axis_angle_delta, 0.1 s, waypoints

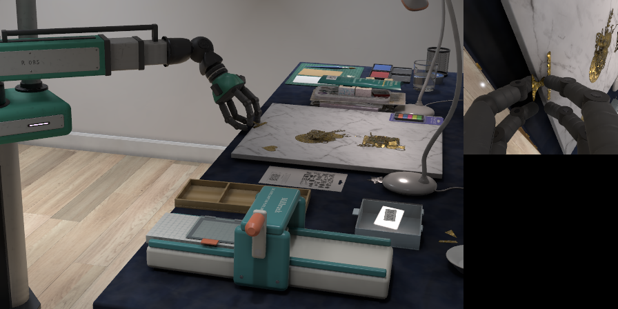R 313 661 29, 63 29 -73, 66 30 69, 6, tips 18 -10 147, 18 12 147, -18 12 147, -18 -11 147. Camera 2029 -420 621, -81 49 -32, 51 86 2

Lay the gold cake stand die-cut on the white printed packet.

position: 0.0 0.0 0.8; rotation: 0.42 -0.91 0.00 2.9; gripper: 0.0; thumb: 0.0 0.6 0.0; index: 0.0 -0.6 0.0; middle: 0.0 -0.6 0.0; ring: 0.0 0.7 0.0
